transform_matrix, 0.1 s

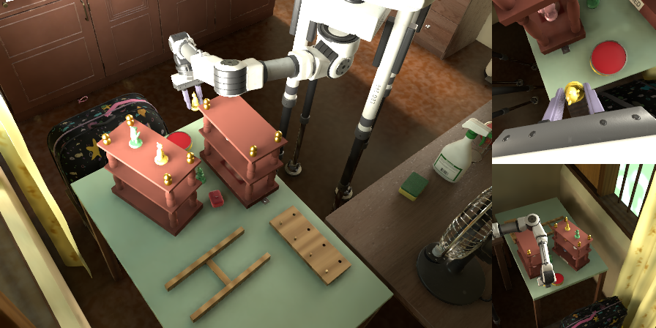R 415 -411 111, 21 36 -91, 85 -52 -1, 36. Base. Camera 1382 275 1276, -56 -26 -79, -49 87 5
matrix: 0.474 0.854 0.213 0.415 0.773 -0.520 0.364 -0.411 0.422 -0.008 -0.907 0.111; gripper: 0.036
base: 0.000 0.000 0.000

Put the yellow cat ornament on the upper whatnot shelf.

matrix: 0.325 0.935 0.143 0.417 0.846 -0.355 0.397 -0.402 0.422 -0.008 -0.907 0.157; gripper: 0.026
